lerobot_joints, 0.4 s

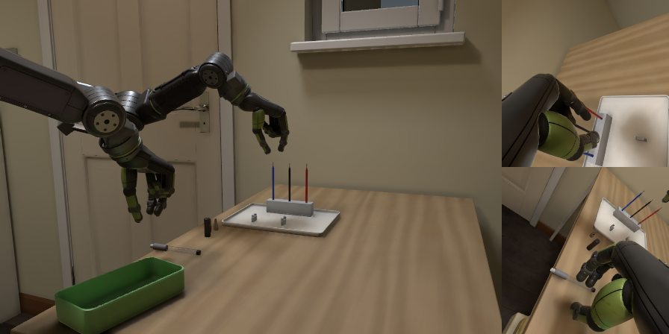R joints 98 15 -117 77 -51 33 142, 521 49 99, -1 3 -100, 20 98 3, 27, tips 15 26 124, 23 68 125, 6 69 125, -10 41 66, -21 39 59. L joints 67 29 -40 63 21 -79 43, 702 339 187, 12 6 -99, -87 -47 -14, 7, tips 15 -31 124, 15 -63 126, 7 -43 74, -10 -41 66, -21 -39 60. Torso joints 369. Base. Camera 929 -666 317, -27 95 -17, 96 27 -2
{"right_j1.pos": 97.6, "right_j2.pos": 14.7, "right_j3.pos": -117.2, "right_j4.pos": 76.6, "right_j5.pos": -50.6, "right_j6.pos": 33.4, "right_j7.pos": 141.8, "right_grip.pos": 29, "right_thumb_x.pos": 14.5, "right_thumb_y.pos": 25.8, "right_thumb_z.pos": 124.3, "right_index_x.pos": 23.4, "right_index_y.pos": 67.9, "right_index_z.pos": 125.1, "right_middle_x.pos": 5.9, "right_middle_y.pos": 68.5, "right_middle_z.pos": 125.3, "right_ring_x.pos": -10.3, "right_ring_y.pos": 40.6, "right_ring_z.pos": 66.3, "right_little_x.pos": -21.2, "right_little_y.pos": 39.2, "right_little_z.pos": 59.4, "left_j1.pos": 67.3, "left_j2.pos": 28.5, "left_j3.pos": -39.8, "left_j4.pos": 62.8, "left_j5.pos": 21.0, "left_j6.pos": -78.7, "left_j7.pos": 42.9, "left_grip.pos": 7, "left_thumb_x.pos": 15.1, "left_thumb_y.pos": -31.3, "left_thumb_z.pos": 124.4, "left_index_x.pos": 15.1, "left_index_y.pos": -63.1, "left_index_z.pos": 125.6, "left_middle_x.pos": 6.5, "left_middle_y.pos": -43.3, "left_middle_z.pos": 74.1, "left_ring_x.pos": -9.9, "left_ring_y.pos": -40.5, "left_ring_z.pos": 66.2, "left_little_x.pos": -21.5, "left_little_y.pos": -38.7, "left_little_z.pos": 59.5, "t1.pos": 369.2, "forward.pos": 0.0, "left.pos": 0.0, "turn_left.pos": 0.0}

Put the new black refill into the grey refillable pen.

{"right_j1.pos": 90.2, "right_j2.pos": 3.2, "right_j3.pos": -114.3, "right_j4.pos": 62.7, "right_j5.pos": -50.5, "right_j6.pos": 38.1, "right_j7.pos": 135.4, "right_grip.pos": 28, "right_thumb_x.pos": 14.6, "right_thumb_y.pos": 25.4, "right_thumb_z.pos": 124.4, "right_index_x.pos": 23.4, "right_index_y.pos": 68.0, "right_index_z.pos": 125.3, "right_middle_x.pos": 5.9, "right_middle_y.pos": 68.6, "right_middle_z.pos": 125.3, "right_ring_x.pos": -10.4, "right_ring_y.pos": 40.6, "right_ring_z.pos": 65.9, "right_little_x.pos": -20.9, "right_little_y.pos": 39.2, "right_little_z.pos": 59.4, "left_j1.pos": 70.7, "left_j2.pos": 28.4, "left_j3.pos": -39.0, "left_j4.pos": 48.3, "left_j5.pos": 19.4, "left_j6.pos": -69.8, "left_j7.pos": 39.7, "left_grip.pos": 8, "left_thumb_x.pos": 15.1, "left_thumb_y.pos": -30.8, "left_thumb_z.pos": 124.6, "left_index_x.pos": 14.8, "left_index_y.pos": -63.5, "left_index_z.pos": 125.6, "left_middle_x.pos": 6.5, "left_middle_y.pos": -43.3, "left_middle_z.pos": 73.5, "left_ring_x.pos": -9.9, "left_ring_y.pos": -40.6, "left_ring_z.pos": 66.3, "left_little_x.pos": -21.3, "left_little_y.pos": -38.6, "left_little_z.pos": 59.5, "t1.pos": 367.3, "forward.pos": 0.0, "left.pos": 0.0, "turn_left.pos": 0.0}
